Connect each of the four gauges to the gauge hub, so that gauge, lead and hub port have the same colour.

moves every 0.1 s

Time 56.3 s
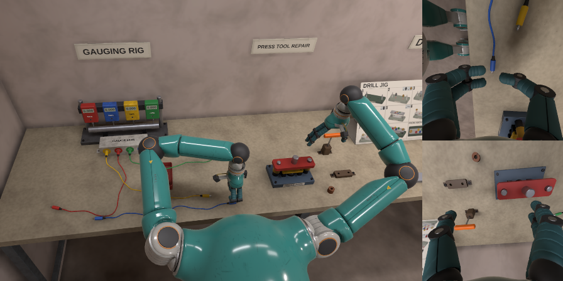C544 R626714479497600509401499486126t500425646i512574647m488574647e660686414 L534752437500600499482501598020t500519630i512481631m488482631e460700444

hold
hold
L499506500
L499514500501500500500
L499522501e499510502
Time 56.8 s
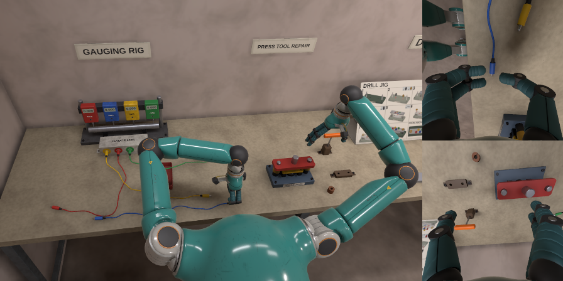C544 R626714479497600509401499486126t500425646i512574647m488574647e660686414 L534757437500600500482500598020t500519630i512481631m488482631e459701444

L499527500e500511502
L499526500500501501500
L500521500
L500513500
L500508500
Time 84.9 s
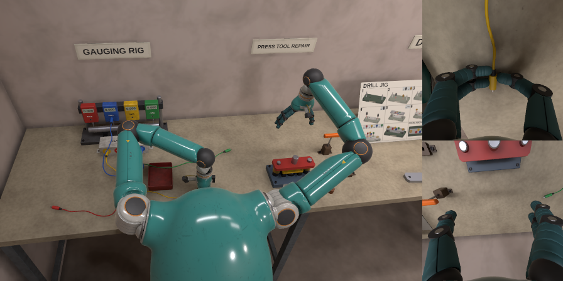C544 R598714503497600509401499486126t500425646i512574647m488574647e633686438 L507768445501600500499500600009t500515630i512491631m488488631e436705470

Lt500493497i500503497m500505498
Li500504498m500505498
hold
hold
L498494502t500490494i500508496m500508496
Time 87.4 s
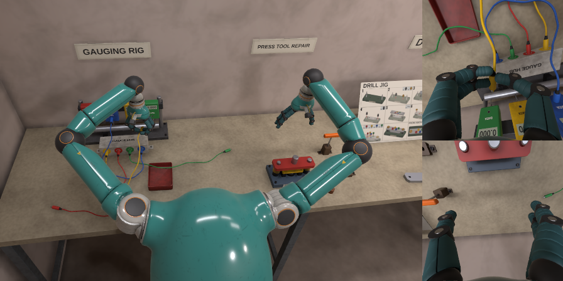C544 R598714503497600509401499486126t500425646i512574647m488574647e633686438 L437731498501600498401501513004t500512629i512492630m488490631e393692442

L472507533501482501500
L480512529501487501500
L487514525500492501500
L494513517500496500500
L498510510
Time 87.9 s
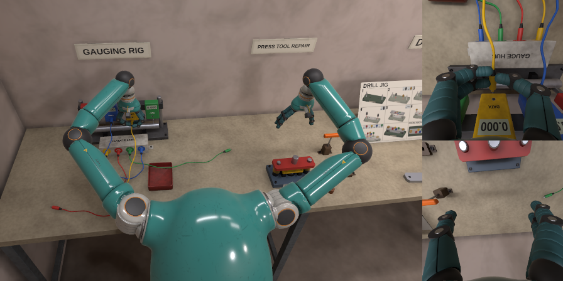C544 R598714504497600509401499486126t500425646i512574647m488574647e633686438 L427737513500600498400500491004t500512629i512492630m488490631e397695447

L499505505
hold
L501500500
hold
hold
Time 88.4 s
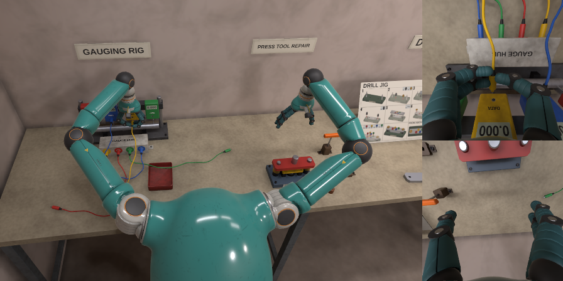C544 R598714503497600509401499486126t500425646i512574647m488574647e633686438 L427738514500600498400500491004t500512629i512492630m488490631e397696448

hold
L499500503502499501500
L498500506503498501500
L498499508502498500500
L499500509502499500500
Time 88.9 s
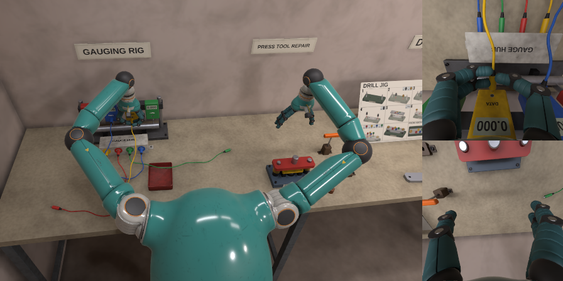C544 R598714503497600509401499486126t500425646i512574647m488574647e633686438 L426738517500600502401500488004t500512629i512492630m488490631e398696448

L499500510
L499500509
L499500509
L499500509
L499500510
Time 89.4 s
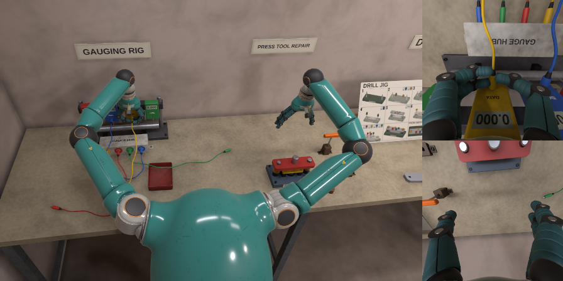C544 R598713503497599510401499486126t500425646i512574647m488574647e633686438 L425738521499600502401500488004t500512629i512492630m488490631e401697451

L498500511
hold
hold
hold
hold
L499500503
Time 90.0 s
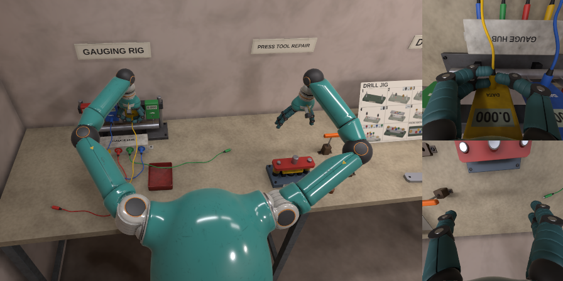C544 R599713503497599510401499486126t500425646i512574647m488574647e633686438 L425738522499600502401499488004t500512629i512492630m488490631e402697452

L499500501
L500500500
L500500499
L500500499
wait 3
Lt500481487i500516491m500517490
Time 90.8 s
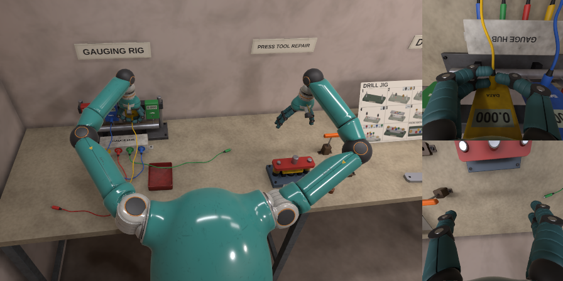C544 R598714504497600509401499486126t500425646i512574647m488574647e633686438 L425738521499600503401500488004t500512629i512492630m488490631e401697451

Lt500487491i500510494m500511493
Lt500498497i500499498m500500497
Lt500506501i500491500m500493500
Lt500508501i500489500m500492500
Lt500508501i500490501m500492500
Lt500504500i500495501m500496500
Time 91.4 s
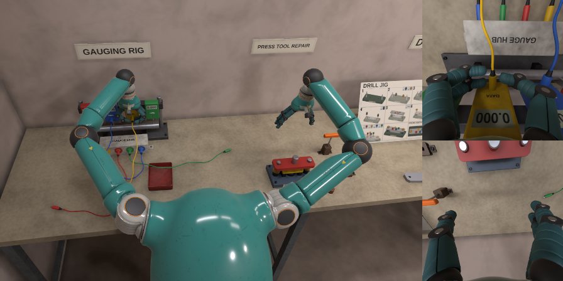C544 R598714503497600509401499486126t500425646i512574647m488574647e633686438 L425738521499600503401500488021t500520630i512482630m488482630e401697451

Lt500500499i500499500m500499500
Li500501500
Lt500499500
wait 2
L500498500
L500493497e500493498
L501486491
L503477479500497499500
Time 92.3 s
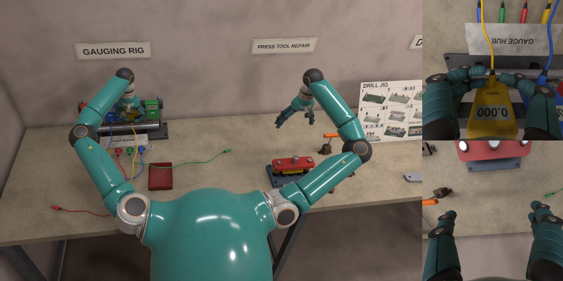C544 R598714504497600509401499486126t500425646i512574647m488574647e633686438 L426735520499600503401499488020t500519629i512482630m488482630e400694450

L504474467500494499500
L506479455500489500500
L505489446499484500500e474492468
L498498442499482499500e471494461
L488505442498482499500
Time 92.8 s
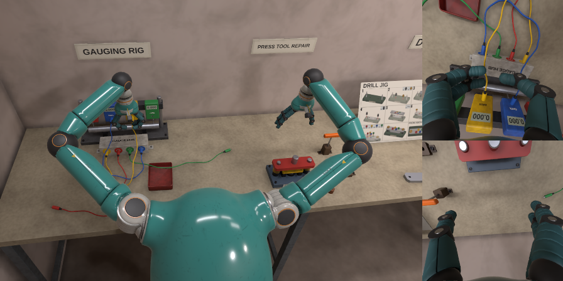C544 R599714504497600509401498486126t500425646i512574647m488574647e633686438 L428726494499600503406500466020t500519629i512482630m488482630e388690433

L478509447498482499500
L470511450499481499500
L464513453499482499500
L462513456499482499500
L460513458499482499500
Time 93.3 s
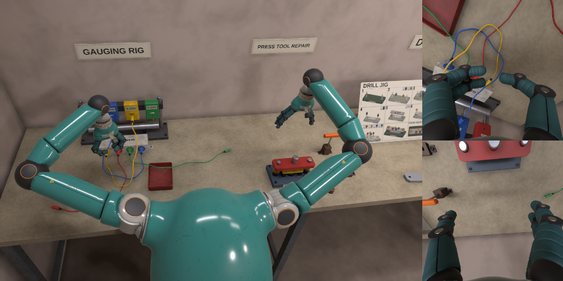C544 R598714503497600509401498486126t500425646i512574647m488574647e633686438 L412732467499600502423501436020t500519629i512482630m488482630e375694404

L458514460499482500500
L457514461498482500500
L457514461499482500500e502508445
L457515462499482500500e505510448
L457515462499483500500e508511451
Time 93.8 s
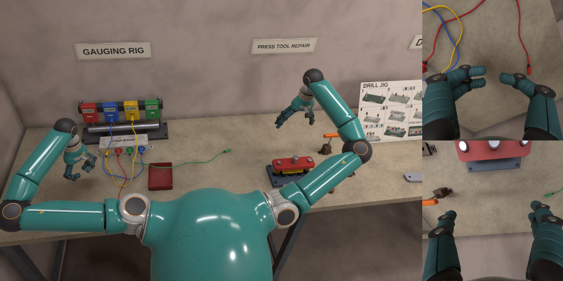C544 R598714503497600509401498486126t500425646i512574647m488574647e633686438 L389740444500600501450500413020t500519629i512482630m488482630e375699372

L458516463499483500500
L461517465500483500500
L466517469500486500500
L473516475499489500500
L484514486499493500500
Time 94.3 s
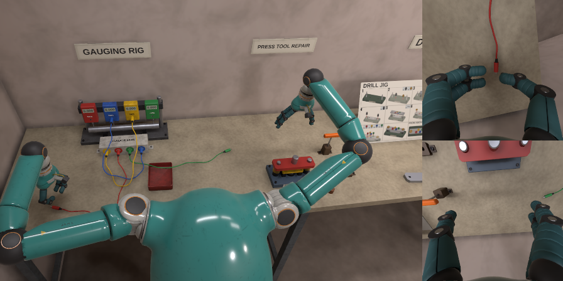C544 R598714503497600510401498486126t500425646i512574647m488574647e633686438 L370749426501600500476500403020t500519629i512482630m488482630e382701353

L492512494
L498507498500499501500
L500502500
hold
hold
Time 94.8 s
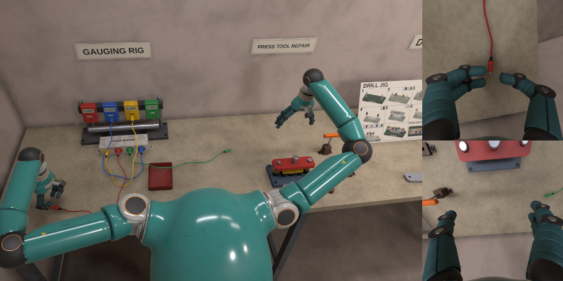C544 R598714503497600509401499486126t500425646i512574647m488574647e633686438 L368753424500600500479500402020t500519629i512482630m488482630e383701351

L500500500
hold
L500503500e499504500
L501510502
L501517502
L501525502500501500500
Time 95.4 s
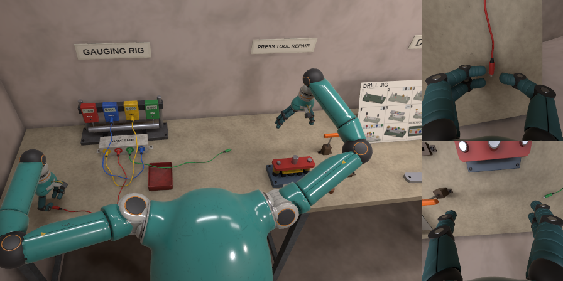C544 R598714503497600509401499486126t500425646i512574647m488574647e633686438 L368757425500600499479500402020t500519629i512482630m488482630e383702351

L501526501
L501523501
L500517500
L500511500e499504499
L500505500
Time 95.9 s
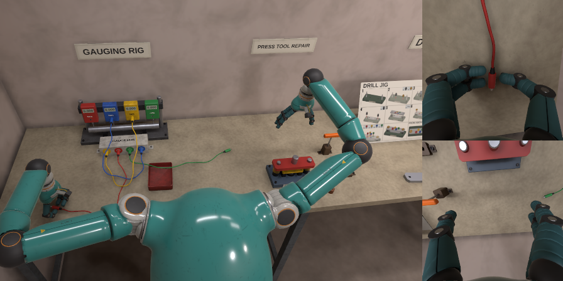C544 R598714504497600509401499486126t500425646i512574647m488574647e633686438 L368768425500600500478500402020t500519629i512482630m488482630e382702352

L500502500
hold
hold
hold
Lt500495500i500505500m500505500
hold
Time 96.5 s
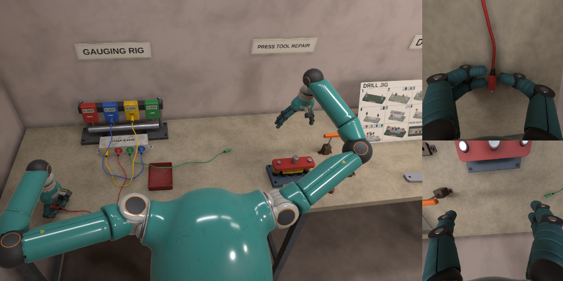C544 R598714503497600509401499486126t500425646i512574647m488574647e633686438 L368768425500600500478500402016t500517629i512484630m488484630e382702352

Lm500505500
Lt500497500i500505500m500505500
Lt500497500i500505500m500505500
Lt500502500m500500501
Li500505500m500499500
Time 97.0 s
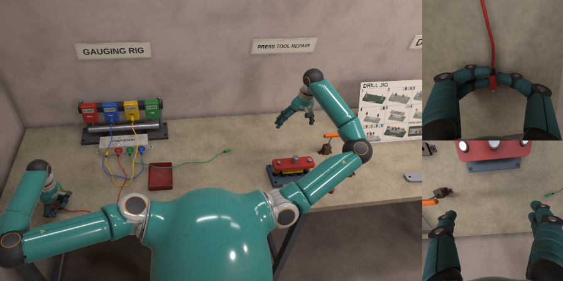C544 R598714503497600509401499486126t500425646i512574647m488574647e633686438 L368768425500600500478500402009t500515630i512490631m488488631e382702352

Lt500499499i500500499m500502499
Lt500495498i500500499m500504498
Lt500493497i500501499m500505498
Li500502499
Li500504499m500505498
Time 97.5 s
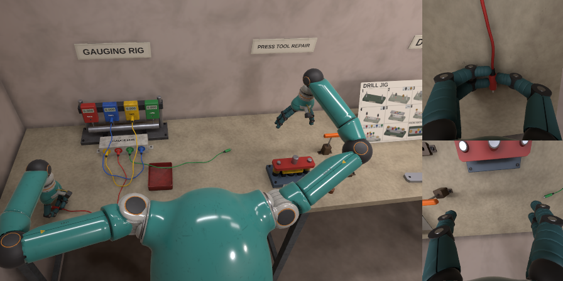C544 R598714503497600509401499486126t500425646i512574647m488574647e633686438 L368768425500600500478500402007t500513629i512490630m488489631e382702352

Li500504498
Lt500495498
hold
L500497501t500490494i500507496m500509495
L501491502t500484490i500513493m500514492
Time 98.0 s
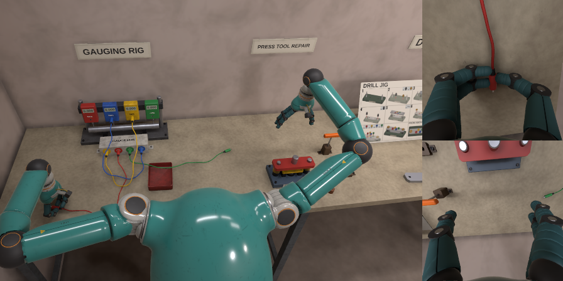C544 R598714503497600509401499486126t500425646i512574647m488574647e633686438 L368767425500600500478500402005t500512629i512491630m488489631e382702352

L501482505500503500500t500481487i500515491m500517490
L502473509500507500500i500515491
L504466514500511500500i500515491
L505460521500516500500m500517490e491498521
L506459528500520500500e488498530
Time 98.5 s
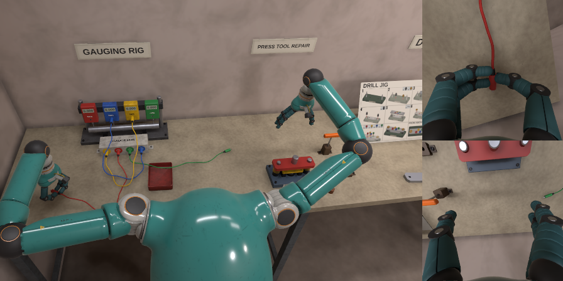C544 R598714503497600509401499486126t500425646i512574647m488574647e633686438 L370750433500600500459500409004t500512629i512492630m488490630e380701358

L509461535500522500500e487496540
L510466541500522500500
L511472546500521500500
L512479549500521500500
L512485551500522500500
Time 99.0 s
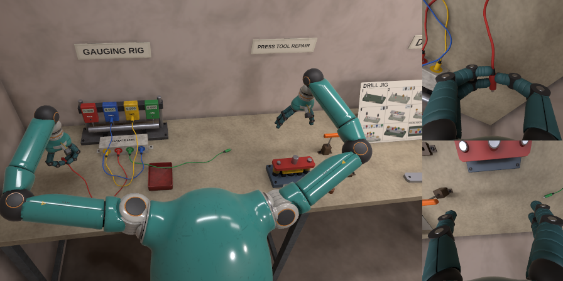C544 R598714503497600509401499486126t500425646i512574647m488574647e633687438 L375734458500600500425500434004t500512629i512492630m488490631e373697383

L512489552500522500500
L513492551500521500500
L512494552500521500500e511492552
L511496554500522501500e515493552
L510500552501521501500
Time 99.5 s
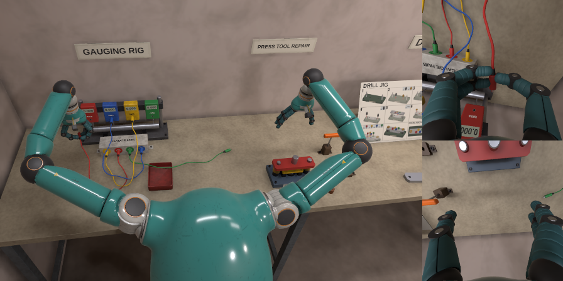C544 R598713503497600510401499486126t500425646i512574647m488574647e633686438 L381730487500600499405500470004t500512629i512492630m488490631e377694413

L508507547501519500500
L504510540501515500500
L501513532501510501500
L500514523501506501500
L499512515
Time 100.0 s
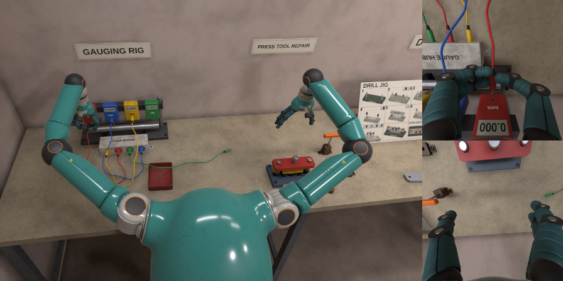C544 R598714504497600509401499486126t500425646i512574647m488574647e633686438 L382737505500600499400500490004t500512629i512492630m488490631e385696432

L498507508
hold
hold
hold
hold
L500501504
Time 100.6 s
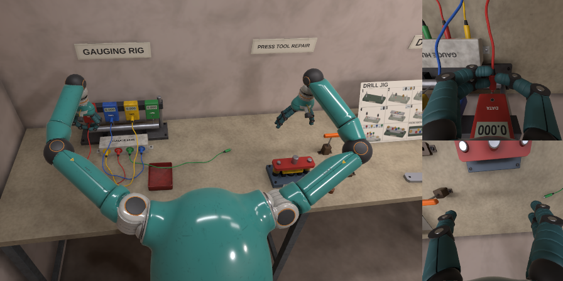C544 R598714503497600509401499486126t500425646i512574647m488574647e633686438 L382738506500600500400500490004t500512629i512492630m488490631e386697434

L500501508499499500500
L500501511
L499501511499500500500
L499500510
L499500509
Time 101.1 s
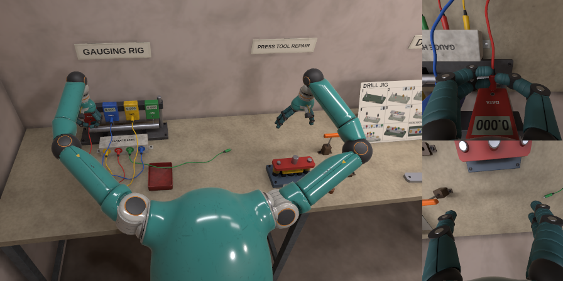C544 R598714504497600509401499486126t500425646i512574647m488574647e633686438 L381738512500600498401500490004t500512629i512492630m488490631e390697440

L499500509
L499500509
L499500510
L499500510
L499500508
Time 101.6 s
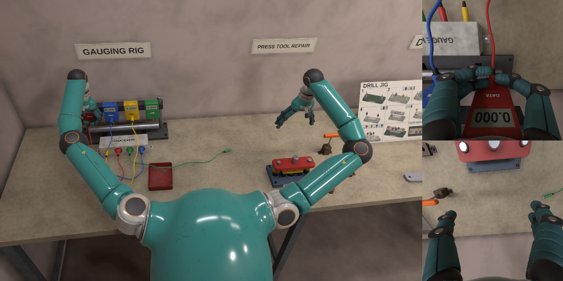C544 R599713503497600510401499486126t500425646i512574647m488574647e633686438 L381738515500600497401500490004t500512629i512492630m488490631e394698445

hold
hold
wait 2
L499501507
L499501508
L499501509
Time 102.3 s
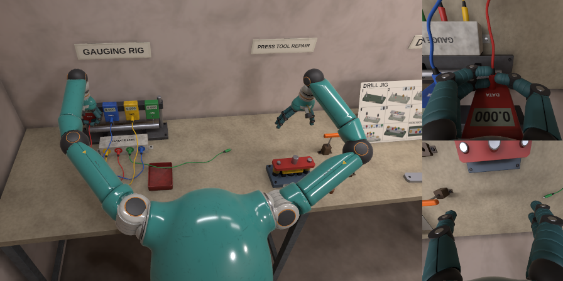C544 R599713503497599510401498486126t500425646i512574647m488574647e633686438 L381738515500600497401500490004t500511629i512491630m488490631e395698446

hold
L499501509
Lt500481486i500516490
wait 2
L500501505
L500501501
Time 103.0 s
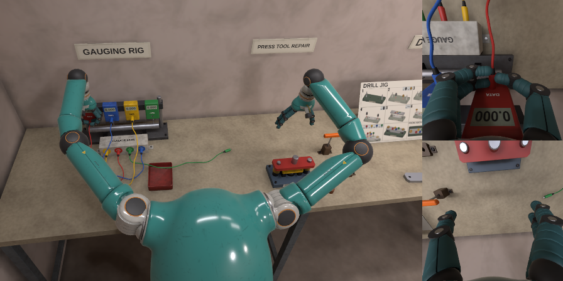C544 R599713503497599510401499486126t500425646i512574647m488574647e633686438 L381738515500600498401500490004t500511629i512491630m488490631e394698445

L500501499
L501501498e497496495
L501501498
hold
hold
L500500500500500500500
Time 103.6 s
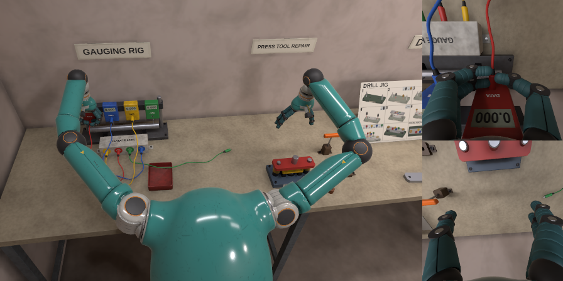C544 R598714504497600509401499486126t500425646i512574647m488574647e633686438 L381738515500600498401500490004t500511629i512491631m488490631e393696443

hold
hold
L500500499
L500500500
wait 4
L500500499t500488491i500509493m500511493
L500500498t500500498i500498498m500500498
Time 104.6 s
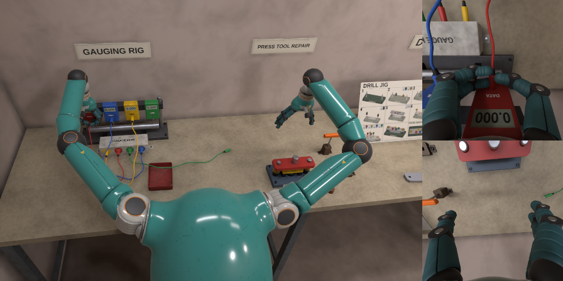C544 R598714504497600509401499486126t500425646i512574647m488574647e633686438 L381738515500600499401500489004t500511629i512492631m488490631e393697443

Lt500507501i500491500m500493500
Lt500508501i500490501m500492500
Lt500508501i500491501m500492500
Lt500503500i500496501m500497500
Li500499500
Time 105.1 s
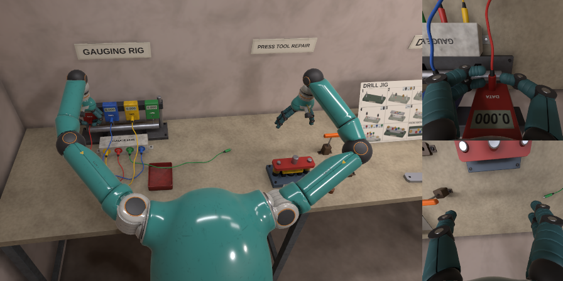C544 R598714503497600509401499486126t500425646i512574647m488574647e633686438 L381738514500600498401500489022t500520630i512481631m488481631e393697443

hold
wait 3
L501498500
L501492496
L501484490
L502476479500502499500
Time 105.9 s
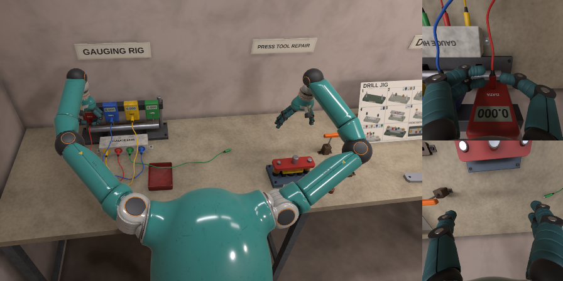C544 R598714504497600509401499486126t500425646i512574647m488574647e633686438 L381735512500600498401500490021t500520630i512481631m488482630e392695441

L506473469500505499500
L514482461500508500500
L525493459500510500500
L541503470499512500500e487498476
L554507485499513499500e498497494
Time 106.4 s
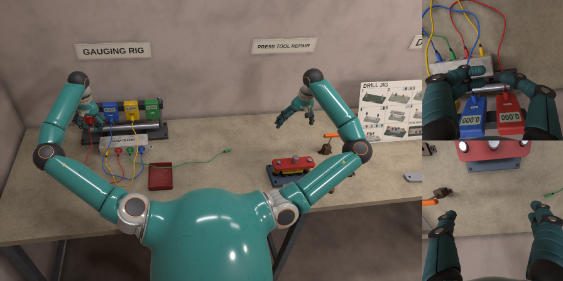C544 R598713503497600509401499486126t500425646i512574647m488574647e633686438 L393727494499600499400499505021t500520630i512481631m488482630e382692424

L562509496499513499500e506497509
L562509501500512499500
L561508504500512499500
L560508505500513499500
L561509506500513499500e522498529
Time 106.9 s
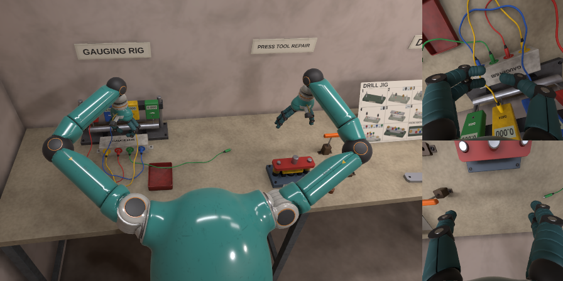C544 R598714503497600509401499486126t500425646i512574647m488574647e633686438 L427732495500600499404500530021t500520630i512481631m488482630e388692434

L562509506500512499500e526497530
L561508506500512500500e530498531
L560508507500513500500e533500531
L560508507500513499500e537499530
L560508506500512499500
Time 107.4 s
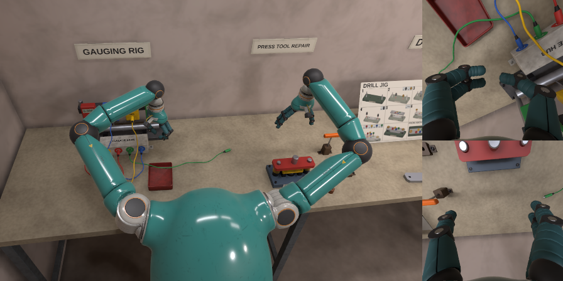C544 R598714504497600509401499486126t500425646i512574647m488574647e633686438 L460737499500600499414500552021t500520630i512481631m488482630e405691452

L560509506501512499500
L561509507501513499500
L561509507500513500500e550501521
L561508506500512500500
L561508506501512499500
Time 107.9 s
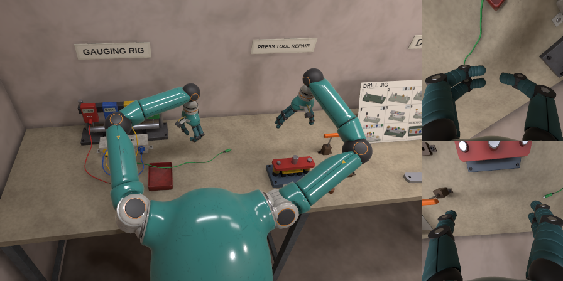C544 R598714504497600509401499486126t500425646i512574647m488574647e633686438 L494741504500600499429501570021t500520630i512481631m488482630e431692465

L560510506501512499500
L558511506501512500500e556506505
L556511506501512500500e556506500
L548512505501510499500e549508498
L537512504501507499500e538508496
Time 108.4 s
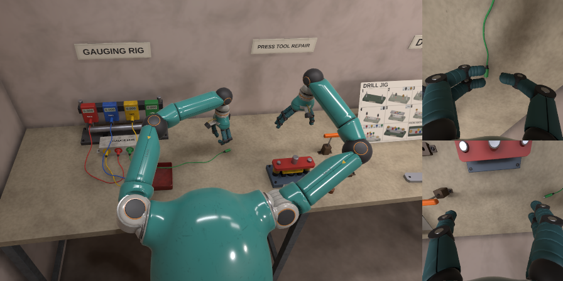C544 R599714503497600509401499486126t500425646i512574647m488574647e633686438 L525748508500600499446501584021t500520630i512481631m488482630e462697469

L522512503501504499500
L511512501500502500500
L503508500500501500500
hold
hold
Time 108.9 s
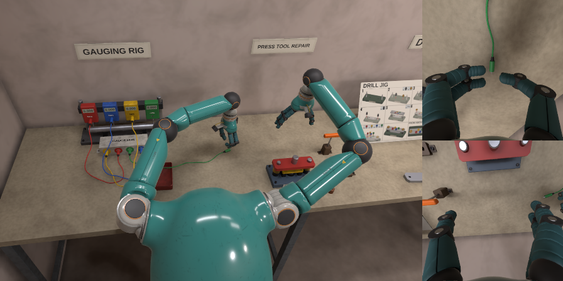C544 R598714504497600509401499486126t500425646i512574647m488574647e633686438 L531752508500600500450500587021t500520630i512481631m488482630e469699468

L500506500
L501514500
L500523500
L500529500
L500527500
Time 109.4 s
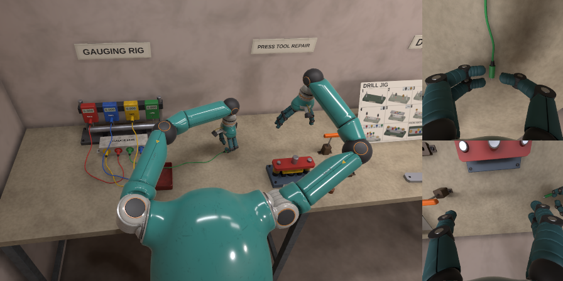C544 R598714503497600509401499486126t500425646i512574647m488574647e633686438 L532761508500600500450500587021t500520630i512481631m488482630e468705469

L500521500
L501514500
L500509500
L500504500
hold
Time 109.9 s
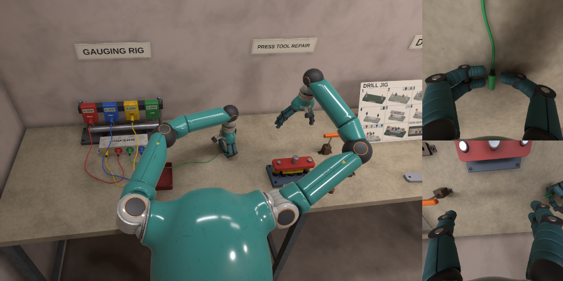C544 R598714503497600509401499486126t500425646i512574647m488574647e633686438 L532769508500600500450500587021t500520630i512481631m488482630e467709470

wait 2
L500500500t500495500i500504500m500504500
Lt500494500i500505500m500505500
Li500505500m500505500
Lt500497500i500505500m500505500
Lt500497500i500505500m500505500
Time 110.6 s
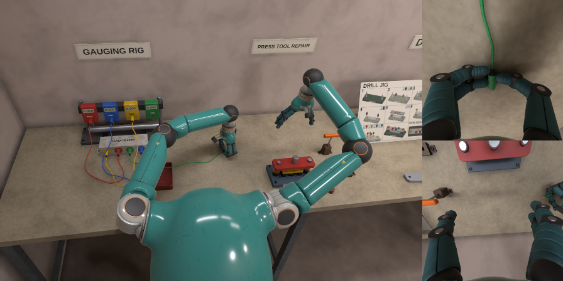C544 R598714503497600509401499486126t500425646i512574647m488574647e633686438 L532768508500600500450500587011t500514630i512487631m488487631e467709470

Lt500500499i500505500m500501500
Lt500502500i500505500m500499500
Lt500500499i500501499m500501499
Lt500497498m500503498
Lt500494497i500501498m500505498
